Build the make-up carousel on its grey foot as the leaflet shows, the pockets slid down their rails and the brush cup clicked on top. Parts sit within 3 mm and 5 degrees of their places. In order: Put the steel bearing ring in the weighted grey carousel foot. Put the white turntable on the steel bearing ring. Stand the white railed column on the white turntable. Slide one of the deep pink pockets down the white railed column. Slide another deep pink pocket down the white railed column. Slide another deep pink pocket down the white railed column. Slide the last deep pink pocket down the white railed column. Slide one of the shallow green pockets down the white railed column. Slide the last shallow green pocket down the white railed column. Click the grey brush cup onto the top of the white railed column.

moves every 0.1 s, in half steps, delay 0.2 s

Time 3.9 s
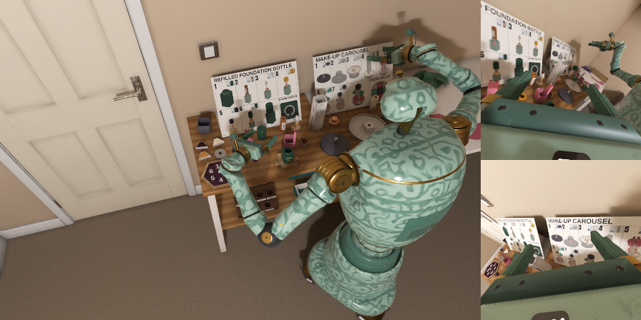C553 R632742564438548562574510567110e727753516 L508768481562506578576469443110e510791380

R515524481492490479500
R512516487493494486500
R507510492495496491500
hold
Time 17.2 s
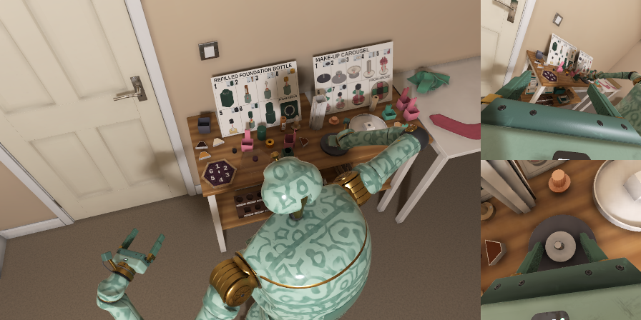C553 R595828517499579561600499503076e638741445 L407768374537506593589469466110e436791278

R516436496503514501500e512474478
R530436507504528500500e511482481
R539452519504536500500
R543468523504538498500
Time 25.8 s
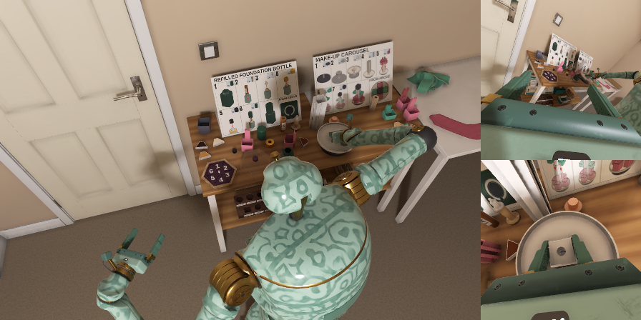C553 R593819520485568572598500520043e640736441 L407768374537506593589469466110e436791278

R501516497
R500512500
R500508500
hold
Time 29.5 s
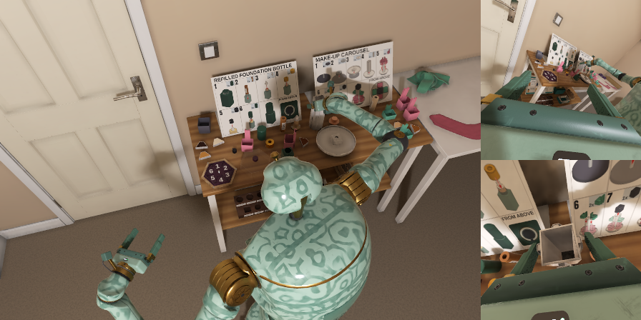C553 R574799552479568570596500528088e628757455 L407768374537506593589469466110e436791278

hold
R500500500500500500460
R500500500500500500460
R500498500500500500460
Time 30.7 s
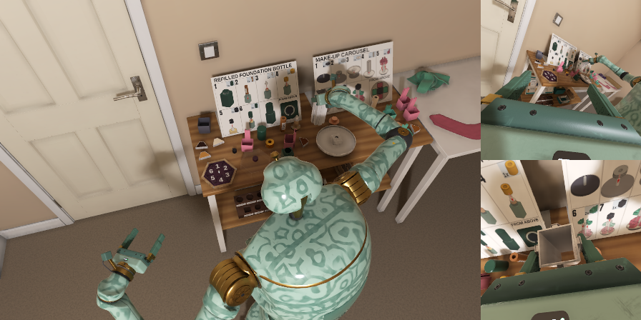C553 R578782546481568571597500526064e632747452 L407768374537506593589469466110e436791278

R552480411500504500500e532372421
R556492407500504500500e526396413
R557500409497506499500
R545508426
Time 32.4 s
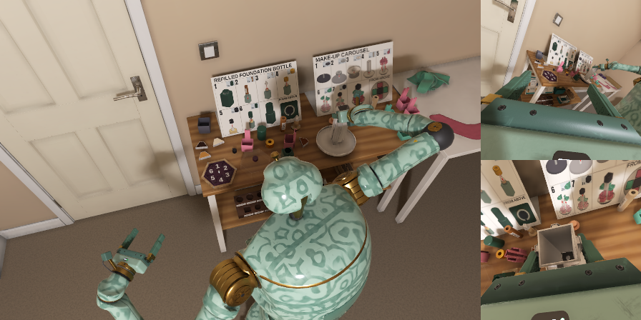C553 R594784519484569571598501521064e642717428 L407768374537506593589469466110e436791278

R502518499
R501520497
R499518498
R499516498
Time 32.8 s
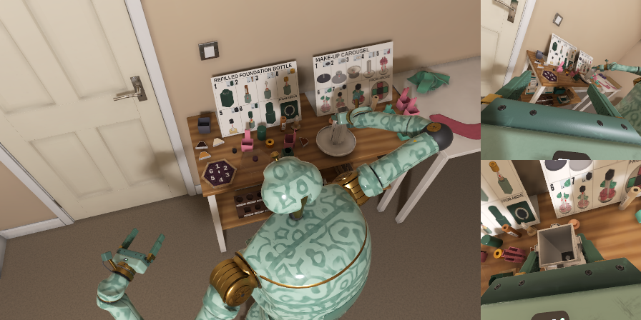C553 R594788519484569571598501521064e642719429 L407768374537506593589469466110e436791278

R502514499
hold
hold
hold
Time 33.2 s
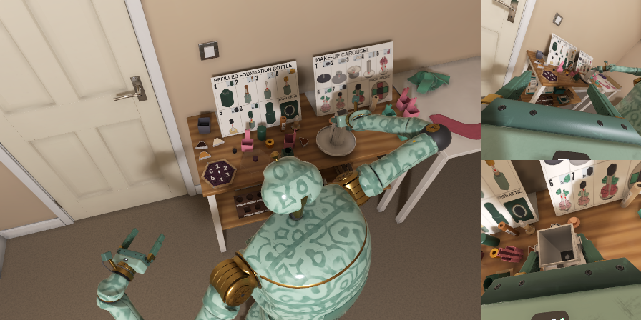C553 R594791519484569571598501521064e643721430 L407768374537506593589469466110e436791278

R500500500500500500520
R501498497
R504488482
R508474467e507476465
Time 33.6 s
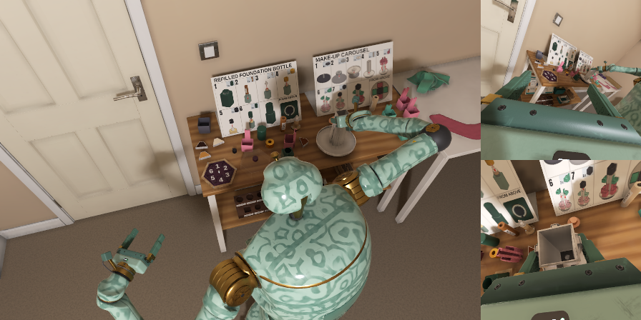C553 R594791519484568571598501521084e643721429 L407768374537506593589469466110e436791278

R510452453e504458446
R511436447e494438436
R508420462e477422442
R504414485e465420457
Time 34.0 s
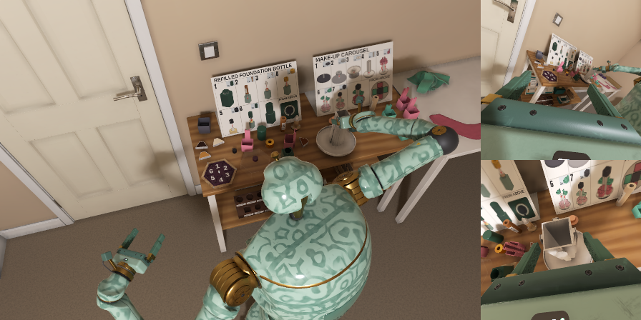C553 R596781509484568571598501521084e643712419 L407768374537506593589469466110e436791278

R499426498e469442471
R498446501e487474479
R498470501e498494487
hold
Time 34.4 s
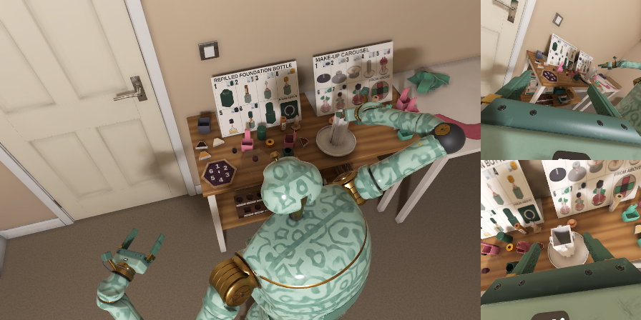C553 R596767508484568571598501521084e638700412 L407768374537506593589469466110e436791278

hold
hold
B500501500
B502506500
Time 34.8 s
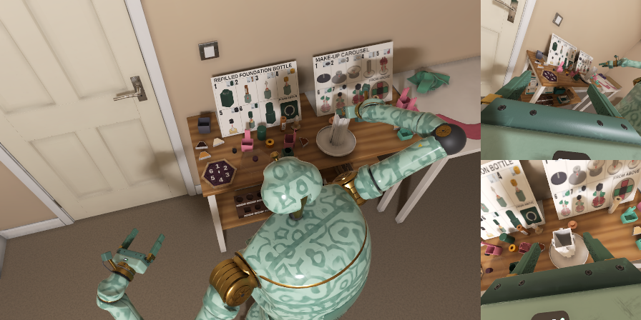C553 R596766509484568571598501521084e638700411 L407768374537506593589469466110e436791278

B506515501
B511525501
B515535501
B519544502
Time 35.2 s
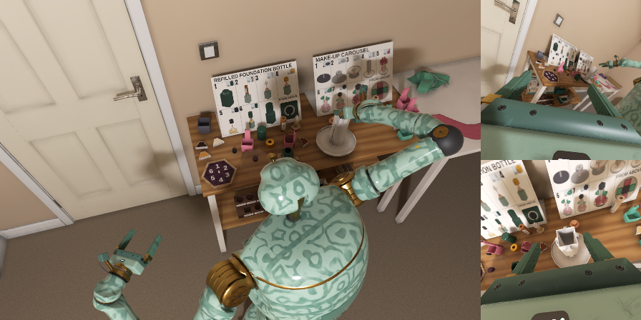C553 R590766507484568571598501521084e632701410 L401768372537506593589469467110e430791276

B522552502
B524558502
B526561502
B526563502
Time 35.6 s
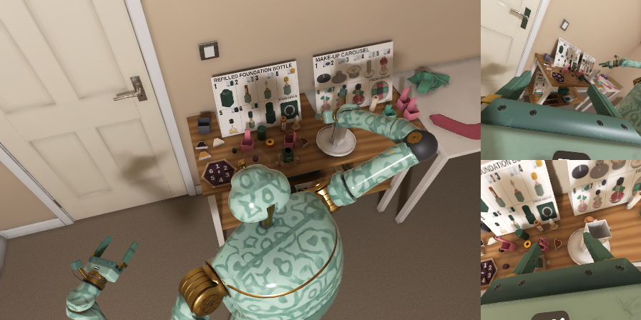C553 R567766501483568571598501522084e609701405 L378768366537506593589469467110e408791270

B526563502
B525560503
B524556503
B521550502
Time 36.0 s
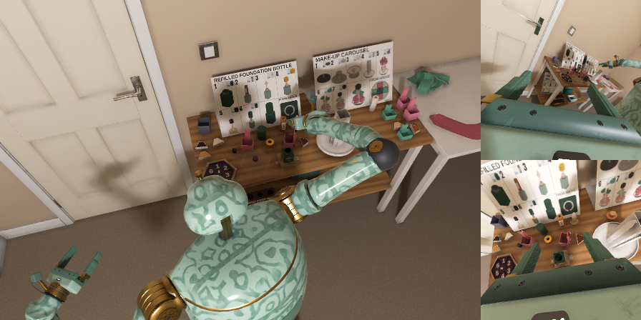C553 R538766494483568571597501522084e581701398 L350768357536506593589469468110e381791262

B518542501
B514533501
B509522501
B505511501
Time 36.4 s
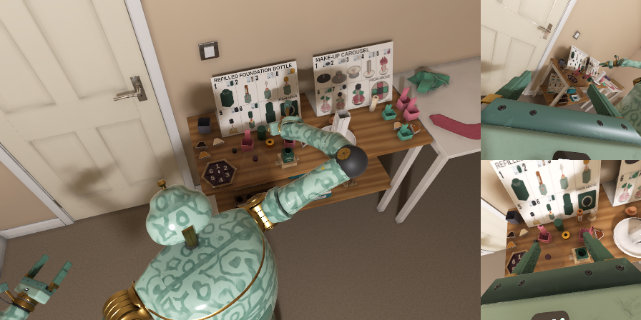C553 R518766489483568571597501523084e562700393 L331768352536506593589469468110e363791256

hold
hold
R502500499
hold
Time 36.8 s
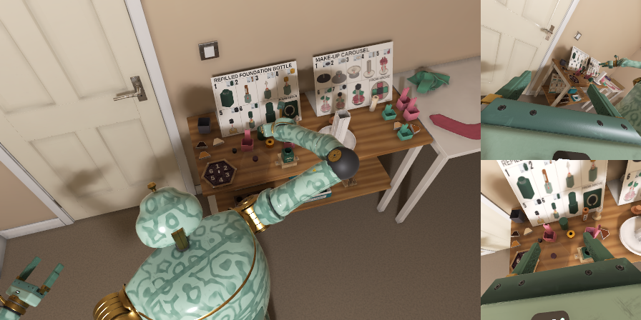C553 R515766489483568571597501523084e559700393 L329768351535506593590469468110e360791255

hold
hold
R507518514500500500503
R511540530500502500500
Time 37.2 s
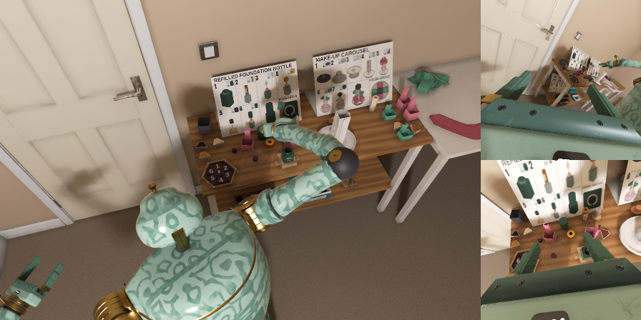C553 R515766489483568571597501523084e559700393 L328768351535506593590469468110e360791255

R519560546500510500500
R524566553500522500500e517564561
R523556545500532500500e514564558
R519542533500538500500e504554552
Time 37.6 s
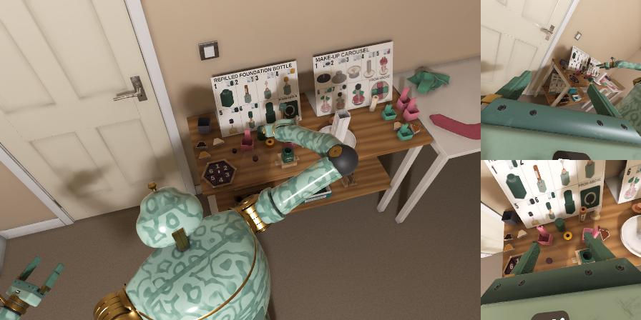C553 R519779499490569572599501513087e562710403 L329768351535506593590469468110e360791255

R517530525502540499500e498542546
R517526521500540500500e492538547
R516524519499542498500
R515524517499542498500
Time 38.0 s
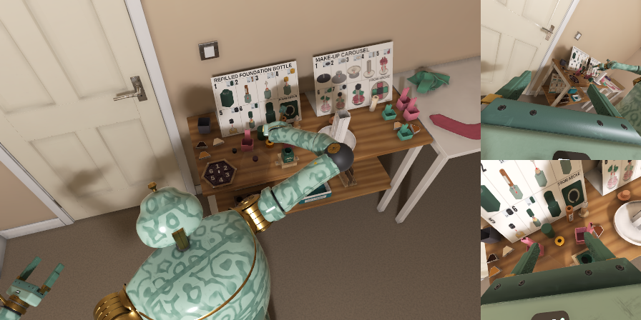C553 R522785503507569572599501488087e562719413 L328768351535506593590469468110e360791255

R514524515500540500500
R513522513500540500500
R513522513499540498500
R512524514499540498500
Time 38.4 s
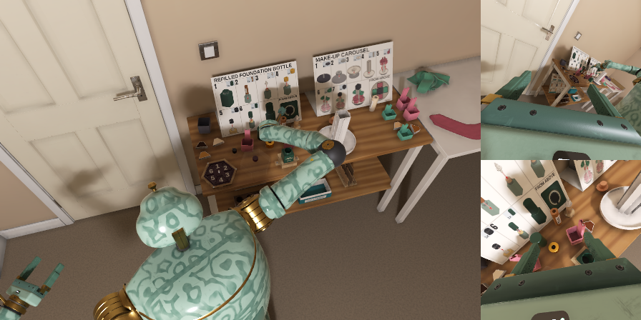C553 R526790507528570566591501460087e559729423 L329768351535506593590469468110e360791255

R512524514500538500500
R513522513500538500500
R513522512500540500500
R511524512500540500500
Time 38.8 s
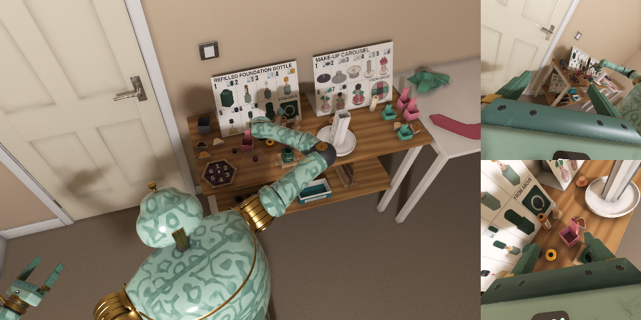C553 R529796510547571553574501433087e555743431 L329768351535506593590469468110e360791255

R511524512500540500500
R510522511499538498500
R510522511499538498500
R510522511500540500500
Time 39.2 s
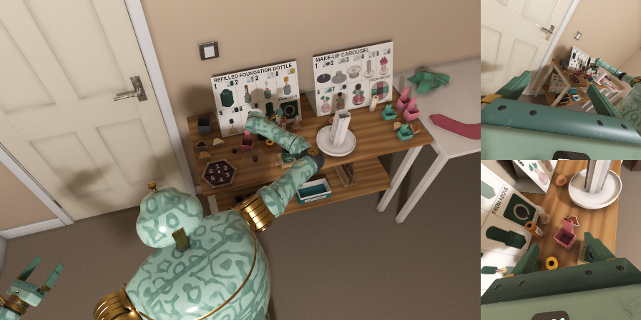C553 R531801513559571538554500416087e546758437 L329768351535506593590469468110e360791255

R510522511500540500500
R508522512500538500500
R507522510502538499500
R507522510502538499500
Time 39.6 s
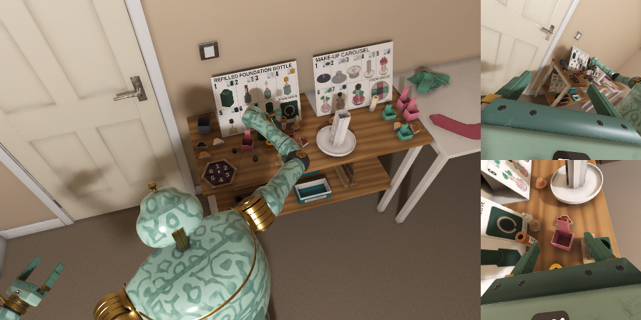C553 R533806516567572517524500403087e534768443 L329768351535506593590469468110e360791255

R506518508500530500500
R504512504500522500500
hold
hold
